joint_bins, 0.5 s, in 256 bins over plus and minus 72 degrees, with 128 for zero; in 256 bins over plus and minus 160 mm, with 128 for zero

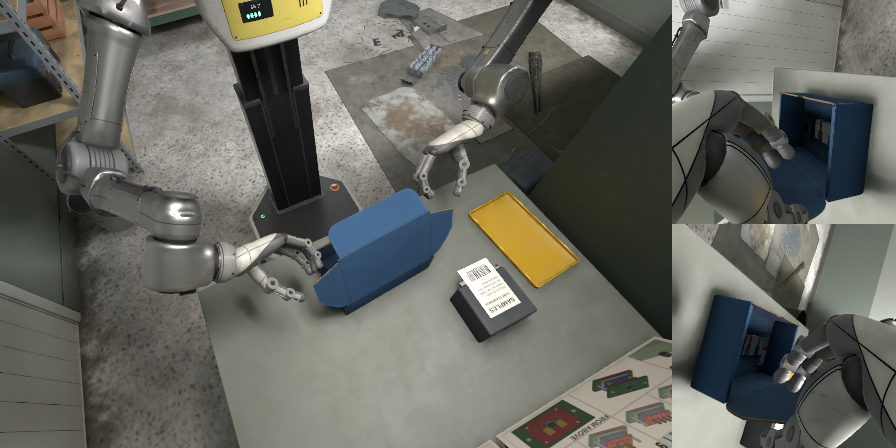R joints 27 42 -19 104 92 -73 -123, 634 -176 171, 64 50 -58, -70 69 -18, 45, tips 14 20 134, 25 81 135, 7 82 135, -11 82 131. L joints 67 73 -104 119 30 3 -24, 573 178 169, 65 -27 -71, 39 92 2, 45, tips 14 -20 134, 25 -81 135, 6 -82 136, -11 -82 132. Torso joints 879. Base. Camera 876 -201 766, -47 19 -86, 43 90 -3

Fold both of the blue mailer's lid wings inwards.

128 128 128 128 128 128 128 112 128 128 128 128 128 128 128 128 128 128 128 128 144 117 109 105 114 156 118 112 128 128 128 128 128 128 128 128 128 128 128 128 128 128 128 128
